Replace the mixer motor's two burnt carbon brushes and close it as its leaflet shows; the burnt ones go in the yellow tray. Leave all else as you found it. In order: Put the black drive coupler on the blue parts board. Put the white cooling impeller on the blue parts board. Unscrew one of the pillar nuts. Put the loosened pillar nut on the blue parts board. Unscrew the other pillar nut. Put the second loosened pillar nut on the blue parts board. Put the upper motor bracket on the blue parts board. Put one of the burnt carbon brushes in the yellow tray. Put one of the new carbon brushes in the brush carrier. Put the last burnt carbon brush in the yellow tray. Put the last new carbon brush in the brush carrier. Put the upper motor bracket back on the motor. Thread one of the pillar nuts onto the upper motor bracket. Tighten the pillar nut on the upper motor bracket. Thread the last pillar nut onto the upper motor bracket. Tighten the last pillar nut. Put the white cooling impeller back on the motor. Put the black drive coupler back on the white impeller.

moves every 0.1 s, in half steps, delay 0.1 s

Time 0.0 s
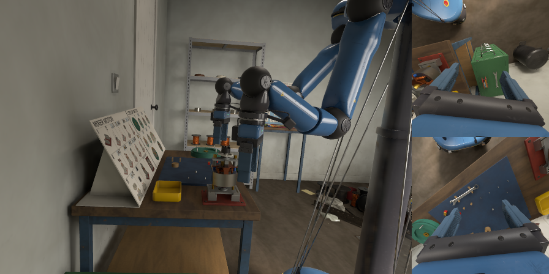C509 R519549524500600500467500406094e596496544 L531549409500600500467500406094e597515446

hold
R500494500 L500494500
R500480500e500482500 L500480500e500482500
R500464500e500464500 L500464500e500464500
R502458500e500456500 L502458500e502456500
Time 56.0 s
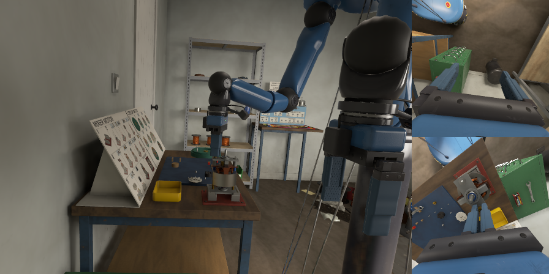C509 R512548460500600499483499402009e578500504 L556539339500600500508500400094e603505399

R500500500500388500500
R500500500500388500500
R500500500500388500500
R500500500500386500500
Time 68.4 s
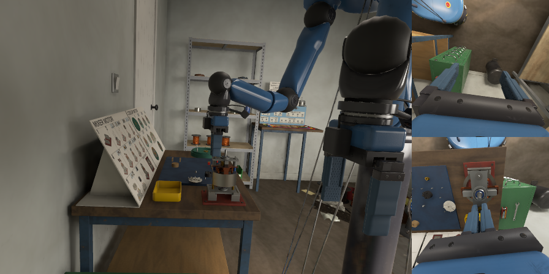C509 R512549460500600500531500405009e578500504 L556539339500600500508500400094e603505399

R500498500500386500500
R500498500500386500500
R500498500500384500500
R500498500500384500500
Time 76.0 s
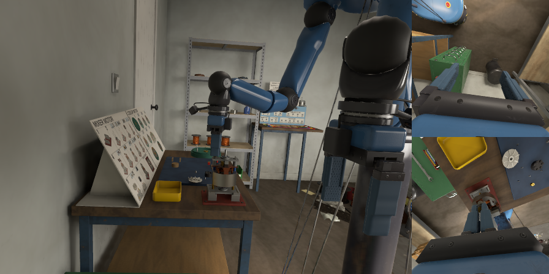C509 R512548460500600500510500600009e577500504 L556539339500600500508500400094e603505399

R502502500500434500508
R500502500500476500500
hold
hold
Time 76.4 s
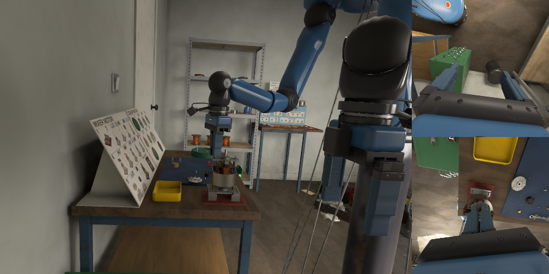C509 R512548460500600500459500591009e577500504 L556539339500600500508500400094e603505399

hold
hold
hold
R502498500500550500500
R502498500500598500500
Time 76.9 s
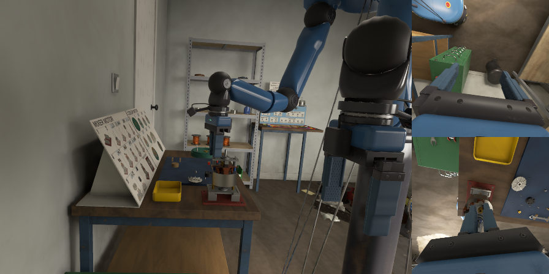C509 R512549460500600500464500593017e577500504 L556539339500600500508500400094e603505399

R500500500500614500500
R500500502500614500500
R500500500500614500500
R500500500500614500500
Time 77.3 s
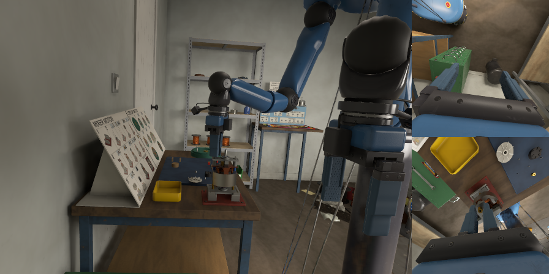C509 R512549460500600500547500588017e577500504 L556539339500600500508500400094e603505399

R500498500500614500500
R500498500500614500500
R500500500500614500500
R500500500500614500500
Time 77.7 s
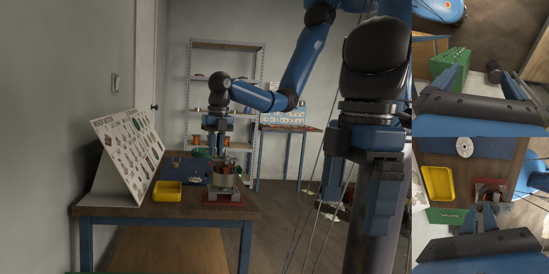C509 R512548460500600500598500521017e577500504 L556539339500600500508500400094e603505399

R502500500500614500500
R502500500500614500500
R500500500500614500500
R500500502500614500500
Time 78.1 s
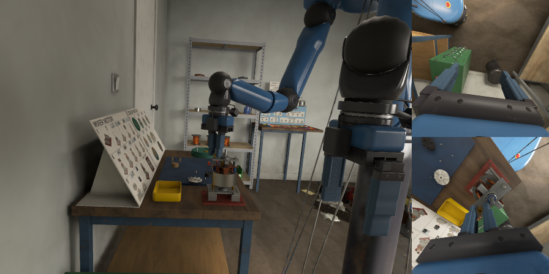C509 R512549460500600500579500439017e578500504 L556539339500600500508500400094e603505399

R500498502500616500500
R500498500500614500500
R500500500500614500500
R500500500500614500500
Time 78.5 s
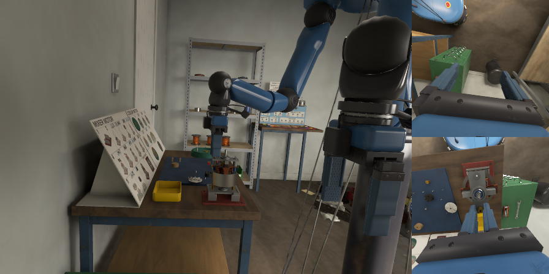C509 R512548460500600500504500400017e578500504 L556539339500600500508500400094e603505399

R500500500498616500500
R500500500498614500500
R500500500500614500500
R500498500500614500500
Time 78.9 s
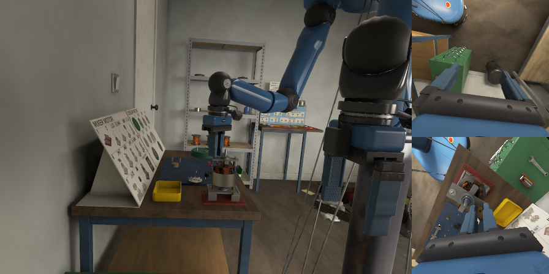C509 R512549460500600500426500433017e578500504 L556539339500600500508500400094e603505399

R502498500500614500500
R502500500500606500483
R500500500500566500500
R500500500500524500500
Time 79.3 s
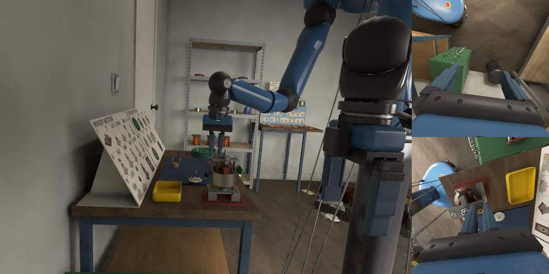C509 R512549460500600500400500506017e578500504 L556539339500600500508500400094e603505399

hold
hold
hold
R500500500500492500500
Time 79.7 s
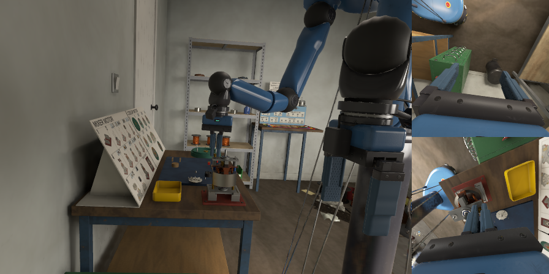C509 R512549460500600500401500511009e578500504 L556539339500600500508500400094e603505399

R500500500500450500500
R500500500500406500500
R500500500500386500500
R500500500500382500500
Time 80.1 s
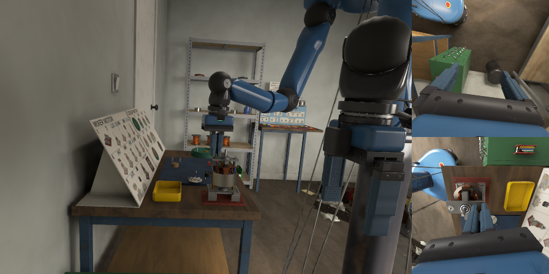C509 R512549460500600500407500464009e578500504 L556539339500600500508500400094e603505399

R500500500500384500500
R500500500500384500500
R500500500500384500500
R500500500500382500500
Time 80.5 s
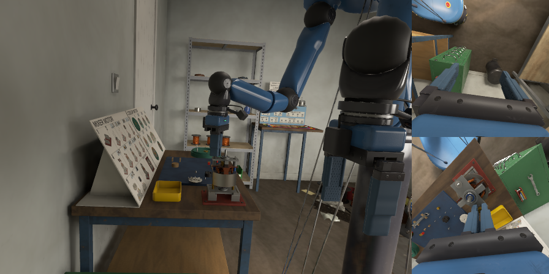C509 R512548460500600500470500405009e578500504 L556539339500600500508500400094e603505399

R500500500500382500500
R500500500500384500500
R500500500500384500500
R500500500500382500500
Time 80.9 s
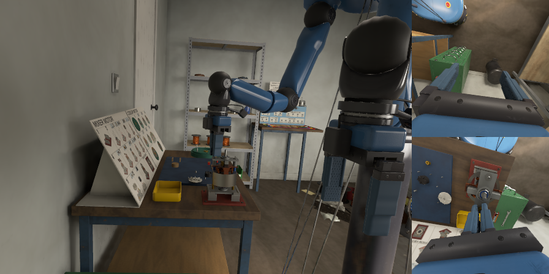C509 R512548460500600500555500417009e577500504 L556539339500600500508500400094e603505399

R500500500500382500500
R500500500500384500500
R500498500500384500500
R500498500500384500500
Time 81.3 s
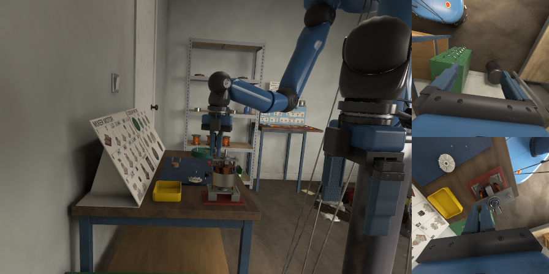C509 R512548460500600500600500490009e577500504 L556539339500600500508500400094e603505399

R500498500500382500500
R500496500500382500500
R502496500500382500500
R502494500500392500500
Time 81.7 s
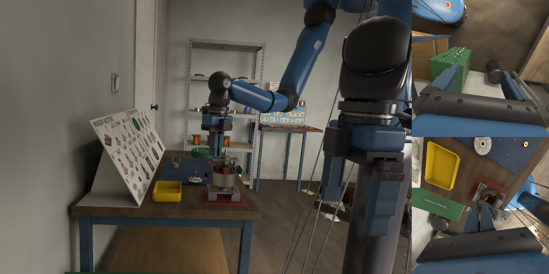C509 R512548460500600500570500572009e577500504 L556539339500600500508500400094e603505399

R500498500500432500500
R500500500
hold
hold
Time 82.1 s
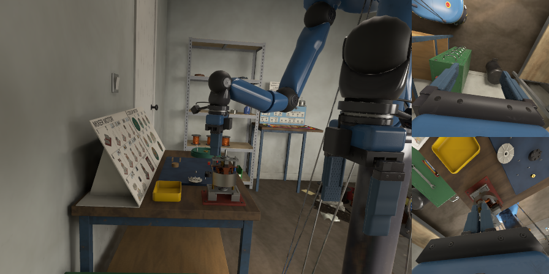C509 R512548460500600500535500594009e577500504 L556539339500600500508500400094e603505399

R500496500
R500492500
R500490500
R500490504500504500500
R497494516500524500500
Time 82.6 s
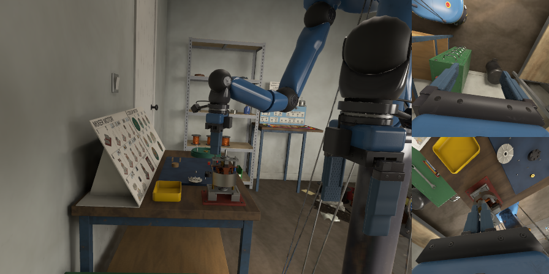C509 R512547460500600500535500594009e577500504 L556539339500600500508500400094e603505399

R493500532500548500500
R488506548500572500500
R486514560500590500500
R484522563500598500500
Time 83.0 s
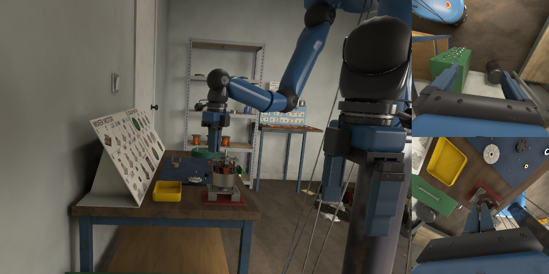C509 R510546466500600500565500576009e578500507 L556539339500600500508500400094e603505399

R484528563500600500500
R484534561502600500500
R484538561502598500500
R484542561500598500500
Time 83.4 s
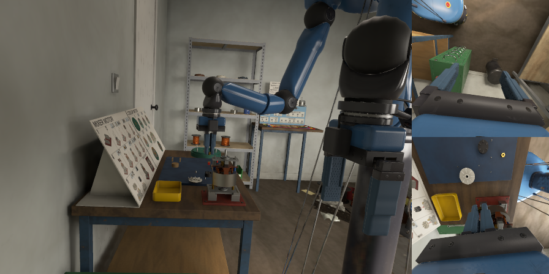C509 R506553480500600500599500511009e579502512 L556539339500600500508500400094e603505399

R486544564500600502500
R486548564502600500500
R484548563500600500500
R484546563500600502500
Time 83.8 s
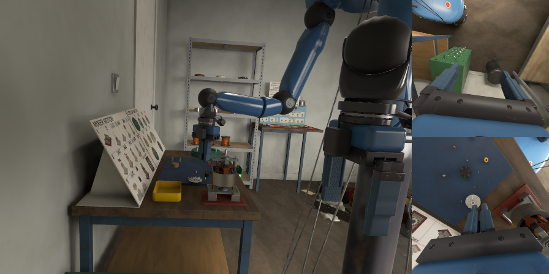C509 R503563494501600500579500439009e579503516 L556539339500600500508500400094e603505399

R486546560502596500500
R488546550502580500500
R491542538500560502500
R495538522500534502500
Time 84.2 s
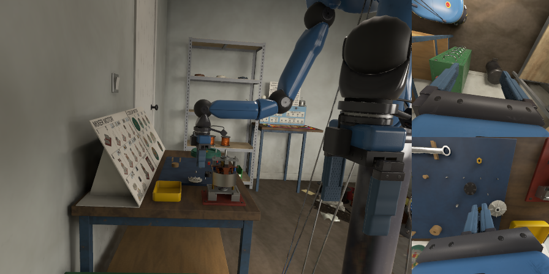C509 R499573507501600500521500402009e577502520 L556539339500600500508500400094e603505399

R498534506
R500528500
R500522498
R500514500
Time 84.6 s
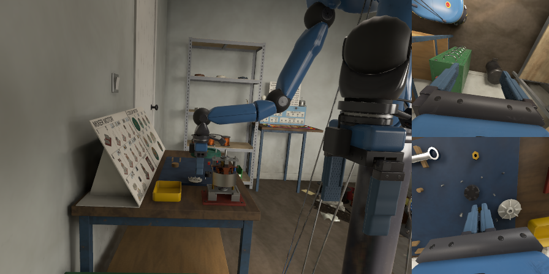C509 R499581509500600500506500400009e575501520 L556539339500600500508500400094e603505399

R500506500500500500510
R500502500500500500509
hold
hold
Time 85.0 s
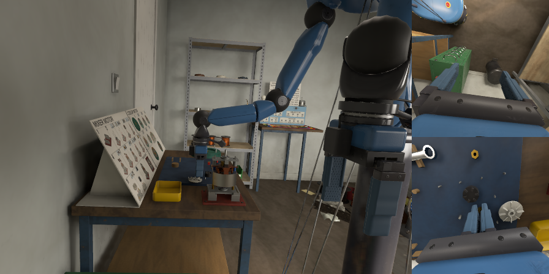C509 R499583509500600500506500400016e574501520 L556539339500600500508500400094e603505399

hold
hold
hold
hold
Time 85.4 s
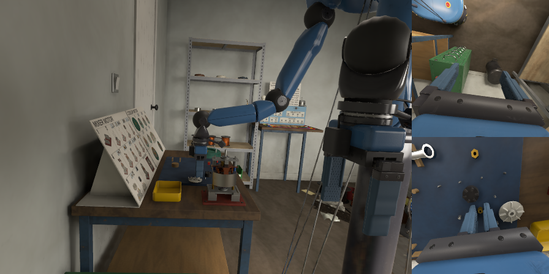C509 R498583509500600500506500400018e574501520 L556539339500600500508500400094e603505399

hold
R500488500
R500474500
R502458500
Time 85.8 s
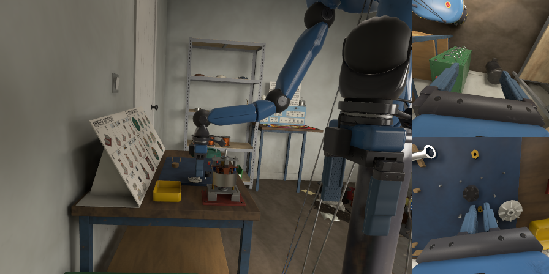C509 R498581509500600500506500400018e575501520 L556539339500600500508500400094e603505399

R502446498500500500540
R506434486500500500540
R515426468500500500540
R526422445500500498540
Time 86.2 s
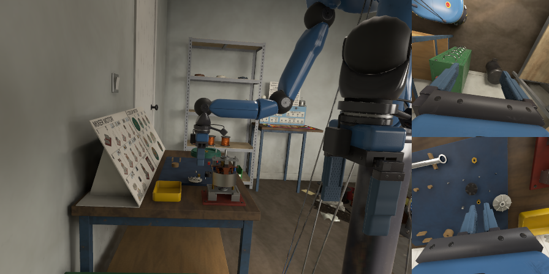C509 R499568507499600500506500400022e578502520 L556539339500600500508500400094e603505399

R533420421500500498540
R539420405500500500540
R543424399500500500528
R545434397
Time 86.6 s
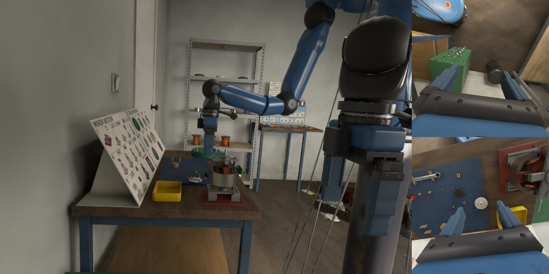C509 R507551490499600500506500400080e582504517 L556539339500600500508500400094e603505399

R545444397
R541458401498500498500
R537474413
R528496435
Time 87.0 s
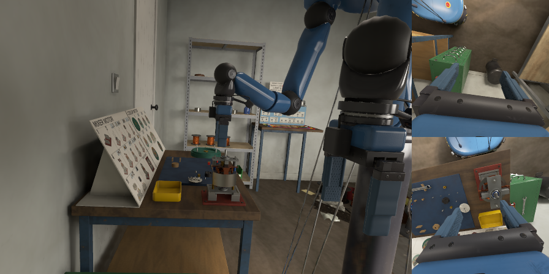C509 R517540468499600500506500400086e583503510 L556539339500600500508500400094e603505399

R519518457
R509544478
R502560494
R502552500
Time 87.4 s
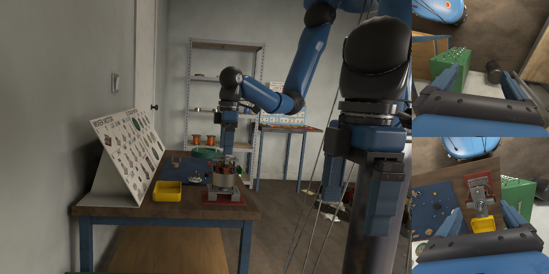C509 R520546460500600500506500400086e583502506 L556539339500600500508500400094e603505399

R502534500
R500518500
hold
R500500500
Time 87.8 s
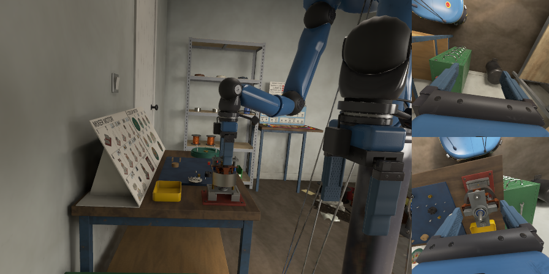C509 R520553460500600500506500400086e584503507 L556539339500600500508500400094e603505399

R500500500
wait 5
R500498500500500500476
hold
R500500500
hold
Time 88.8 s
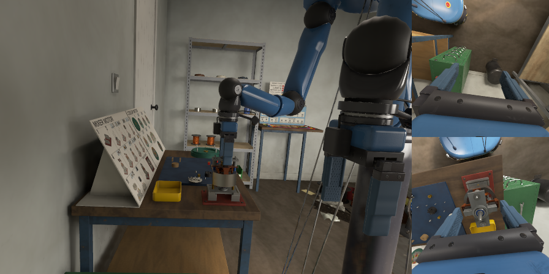C509 R520553460500600500506500400086e584503507 L556539339500600500508500400094e603505399

hold
hold
hold
hold
R500496500
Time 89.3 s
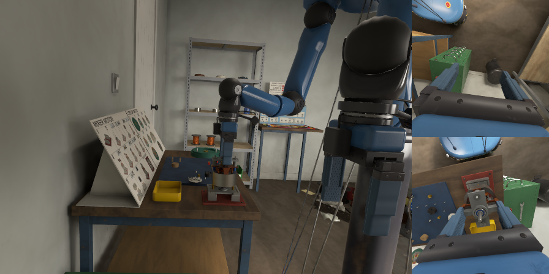C509 R520553460500600500506500400071e584503507 L556539339500600500508500400094e603505399

R500488500
R500484500
R500482500
R500486500
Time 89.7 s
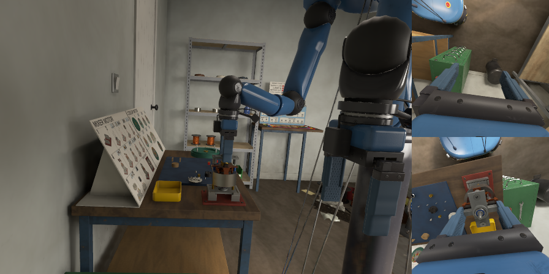C509 R520551460500600500506500400071e584503507 L556539339500600500508500400094e603505399

hold
hold
hold
R502488500
R502478502
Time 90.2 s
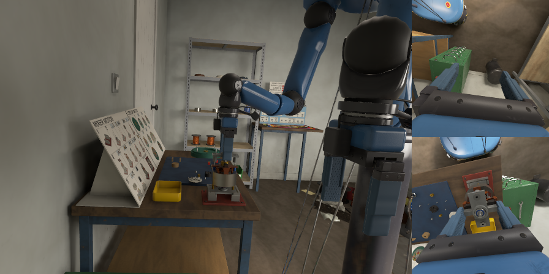C509 R520549460500600500506500400071e584503507 L556539339500600500508500400094e603505399

R500474500
R500472500
R500472500
R500476502
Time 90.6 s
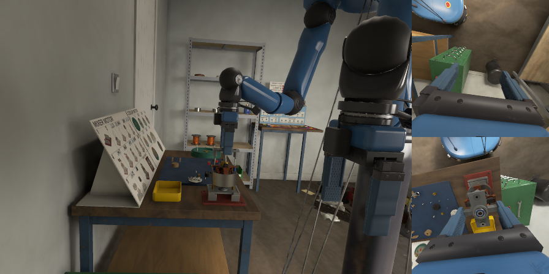C509 R520544460500600500506500400071e583502507 L556539339500600500508500400094e603505399

R500484514
R499492532
R496498554
R494502570
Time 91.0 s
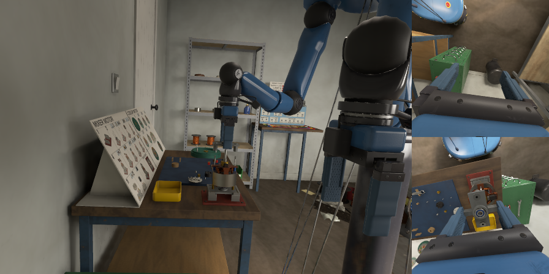C509 R520541464500600500506500400071e583503508 L556539339500600500508500400094e603505399

R493510580
R493520584
R493524582
R493526576
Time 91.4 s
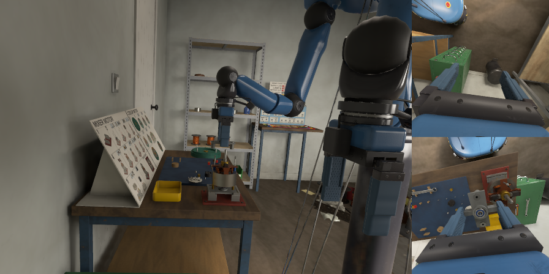C509 R518543480500600499506499400071e588505515 L556539339500600500508500400094e603505399

R496526560502500500500
R497526540
R499526518
R500526504
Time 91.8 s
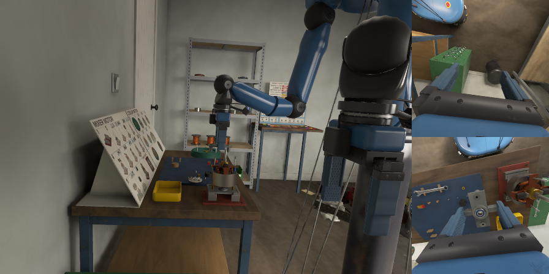C509 R517549494500600500506500400071e591506519 L556539339500600500508500400094e603505399

R500526500
R500526500
R502526500
R502526500
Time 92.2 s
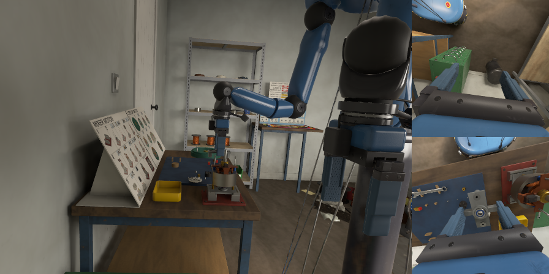C509 R517555494500600500506500400071e592506519 L556539339500600500508500400094e603505399

R500526500
R500526500
R500526500
R502526500
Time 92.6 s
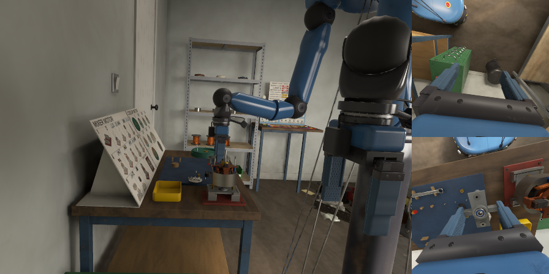C509 R517561494500600500506500400071e592506520 L556539339500600500508500400094e603505399

R500526500
R500526500
R500526500
R500526500
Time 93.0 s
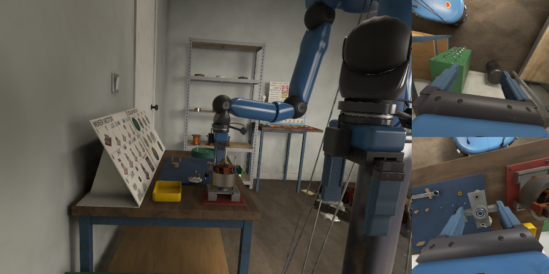C509 R517567494500600500506500400071e593506520 L556539339500600500508500400094e603505399

R500526500
R500524500
R502524500
R502526500
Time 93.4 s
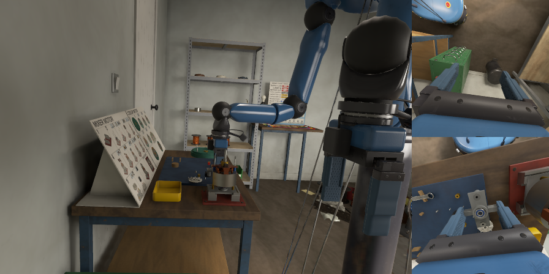C509 R517573494500600500506500400071e592506520 L556539339500600500508500400094e603505399

R500524500
R500522500
R500514500
R500506500500500500515
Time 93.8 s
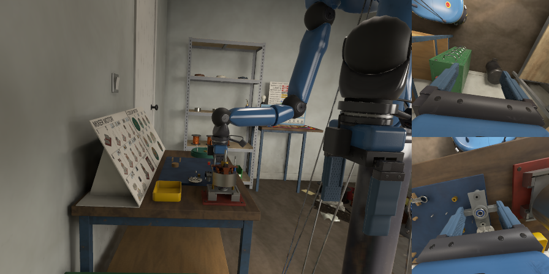C509 R517579494500600500506500400071e591506519 L556539339500600500508500400094e603505399

hold
hold
hold
R500500500
